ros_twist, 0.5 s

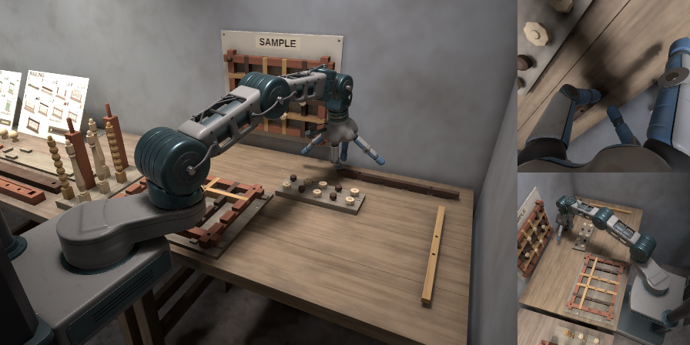R 780 -214 855, 20 -5 -98, 97 12 19, 22, tips 0 -21 157, 124 0 138, 0 21 158, -124 0 138. Base. Camera -240 -612 1410, 71 51 -48, 56 -82 -3

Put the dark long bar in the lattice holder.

twist: {linear: {x: -0.002, y: -0.002, z: -0.030}, angular: {x: -0.02, y: -0.01, z: -0.02}}
gripper: {position: 0.022}
thumb: {thumb_x: 0.000, thumb_y: 0.000, thumb_z: 0.000}
index: {index_x: 0.000, index_y: 0.000, index_z: 0.000}
middle: {middle_x: 0.000, middle_y: 0.000, middle_z: 0.000}
ring: {ring_x: 0.000, ring_y: 0.000, ring_z: 0.000}
cmd_vel: {linear: {x: 0.000, y: 0.000}, angular: {z: 0.000}}
